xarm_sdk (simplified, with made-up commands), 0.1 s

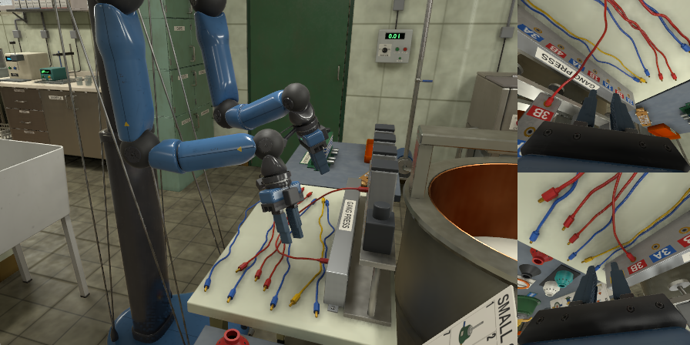R 475 -203 120, 34 -20 -92, 52 86 0, 27. L 494 64 202, 33 21 -92, -53 85 0, 27. Base. Camera 645 -945 584, -30 88 -37, 95 32 0
right.set_servo_cartesian([474.8, -203.0, 120.1, 180.0, 23.2, 148.9])
right.set_gripper_position(245)
left.set_servo_cartesian([494.4, 64.2, 201.8, -179.7, 23.0, -147.6])
left.set_gripper_position(245)
base.move(0.0, 0.0, 0.0)

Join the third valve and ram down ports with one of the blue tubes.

right.set_servo_cartesian([465.0, -221.9, 123.8, 180.0, 23.2, 139.9])
left.set_servo_cartesian([476.9, 92.6, 188.5, -179.7, 23.0, -138.6])
base.move(-0.1, 0.0, 0.0)
